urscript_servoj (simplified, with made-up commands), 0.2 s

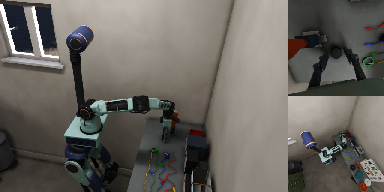R joints 15 67 57 92 -63 60 -124, 533 198 37, -1 0 -100, 11 -99 0, 62. Torso joints 383. Base. Camera 473 -1111 1186, -8 85 -52, 99 12 4
servoj([0.2639, 1.1662, 0.9978, 1.5988, -1.1072, 1.0417, -2.1679])
rq_move(140)
set_torso([0.383])
set_base([0.000, 0.000, 0.0000])

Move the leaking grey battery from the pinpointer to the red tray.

servoj([0.2845, 1.0806, 1.0192, 1.6724, -1.1054, 1.0227, -2.1150])
rq_move(171)
